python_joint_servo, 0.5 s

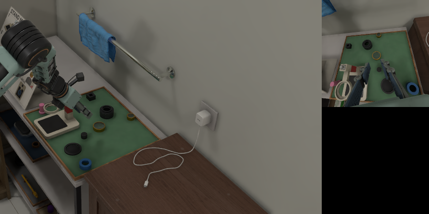R joints 32 39 52 127 67 -29 102, 557 108 881, 56 9 -82, 15 -99 0, 39. Torso joints 328. Base. Camera -187 -983 1933, 58 54 -61, 73 -68 9
arm.servo_j([0.550, 0.684, 0.911, 2.212, 1.164, -0.514, 1.779])
arm.gripper.move(0.039)
torso.move(0.328)
base.move(0.000, 0.000, 0.000)

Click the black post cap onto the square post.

arm.servo_j([0.525, 0.920, 0.858, 2.196, 0.881, -0.651, 1.929])
